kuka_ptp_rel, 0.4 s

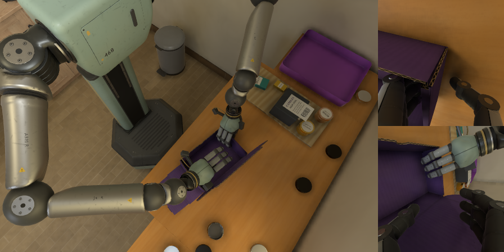R joints 74 46 -96 95 -24 18 61, 586 -30 143, 16 83 -54, 9 53 84, 67, tips 0 -46 144, 23 39 146, 0 39 146, -23 39 146. L joints 88 35 -118 102 -40 -16 56, 556 107 27, 28 -26 -93, 11 97 -24, 29, tips 0 24 145, 23 -22 147, 0 -22 147, -23 -22 147. Torso joints 784. Base. Camera 618 -241 957, -24 28 -93, 75 66 0

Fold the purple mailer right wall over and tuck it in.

R: PTP_REL {A1 4.50, A2 8.35, A3 -3.49, A4 -0.80, A5 -5.55, A6 10.51, A7 -7.68}
R: GRIP(63.9)
L: PTP_REL {A1 2.11, A2 -11.95, A3 0.42, A4 -11.89, A5 -15.01, A6 11.00, A7 6.41}
